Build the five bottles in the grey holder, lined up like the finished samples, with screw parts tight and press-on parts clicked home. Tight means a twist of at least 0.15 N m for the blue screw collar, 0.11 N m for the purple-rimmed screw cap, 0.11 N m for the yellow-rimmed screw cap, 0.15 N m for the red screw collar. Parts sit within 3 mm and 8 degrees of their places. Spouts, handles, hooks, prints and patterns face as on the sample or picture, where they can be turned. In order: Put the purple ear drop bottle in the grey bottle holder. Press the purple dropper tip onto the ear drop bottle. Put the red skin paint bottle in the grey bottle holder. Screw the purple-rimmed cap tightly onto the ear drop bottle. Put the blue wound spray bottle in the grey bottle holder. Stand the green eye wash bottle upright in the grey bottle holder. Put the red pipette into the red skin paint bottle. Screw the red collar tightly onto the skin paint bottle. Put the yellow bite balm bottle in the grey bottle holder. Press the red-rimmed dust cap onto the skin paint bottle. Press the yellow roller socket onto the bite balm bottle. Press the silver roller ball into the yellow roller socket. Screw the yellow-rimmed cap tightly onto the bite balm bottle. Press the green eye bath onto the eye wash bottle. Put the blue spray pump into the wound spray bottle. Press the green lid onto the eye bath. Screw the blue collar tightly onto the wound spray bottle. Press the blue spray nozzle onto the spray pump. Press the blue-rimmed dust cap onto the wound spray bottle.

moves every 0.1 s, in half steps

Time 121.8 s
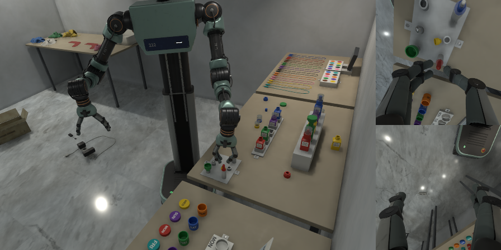C534 R368671510500600500598500519126t500425646i512574647m488574647e359627588 L526698469491600500595509472019t500519645i512482647m488482647e531632548

L500528500
L501530501
L500528503500500500500t500496500i500505500m500504500
L500520503t500495500m500505500
L500510503t500495500i500505500m500505500
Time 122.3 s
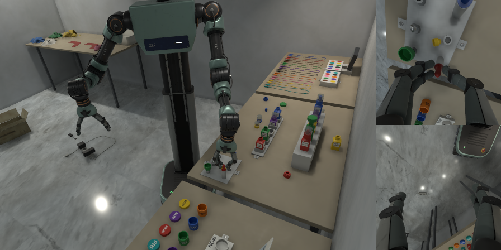C534 R368671510500600500598500519126t500425646i512574647m488574647e359627588 L526706469490600500595510471012t500515645i512486647m488486647e531631547

L501502501t500495500i500505500m500505500
Lt500498499i500503499m500502499
Lt500495498i500505498m500505498
hold
hold
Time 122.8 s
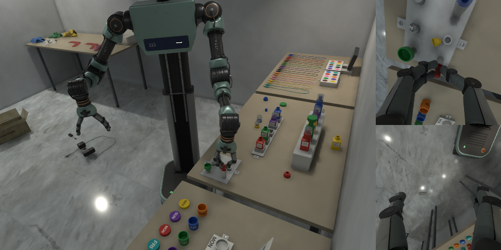C534 R368671510500600500598500519126t500425646i512574647m488574647e359627588 L526706469490600500595509471004t500511645i512491645m488488646e531631547

L501488501
L501474504
L501458504
L501448504
L507446507500498500500
